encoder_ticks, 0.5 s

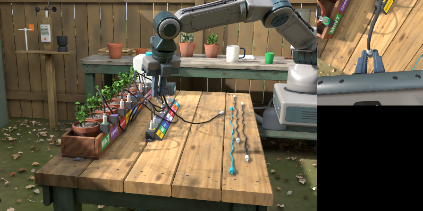R joints -66 62 -52 57 28 75 80, 576 415 223, 17 -23 -96, -80 -60 1, 12. Torso joints 600. Base. Camera 325 1576 487, 20 -95 -25, -98 -21 1
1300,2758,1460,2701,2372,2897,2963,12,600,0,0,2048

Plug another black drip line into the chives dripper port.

1302,2768,1432,2760,2272,2721,2785,0,600,0,0,2048
